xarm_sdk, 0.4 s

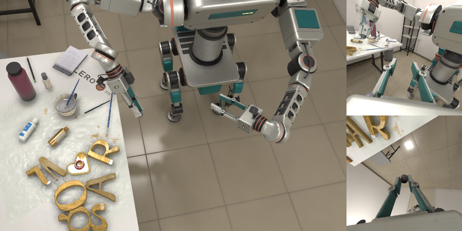R 531 -475 925, 52 36 -77, -84 34 -41, 23. L 548 -136 917, -75 -61 -25, -62 78 -5, 50. Camera 1204 -577 2194, -44 17 -88, 21 97 8
right.set_servo_cartesian([530.9, -474.9, 925.4, -151.9, 29.0, -97.6])
right.set_gripper_position(136)
left.set_servo_cartesian([548.3, -135.6, 917.3, -169.3, -75.5, -151.9])
left.set_gripper_position(295)

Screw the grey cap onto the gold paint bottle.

right.set_servo_cartesian([532.9, -399.4, 935.9, -138.8, 29.0, -74.0])
right.set_gripper_position(0)
left.set_servo_cartesian([564.2, -164.1, 900.3, 45.0, -83.6, 1.5])
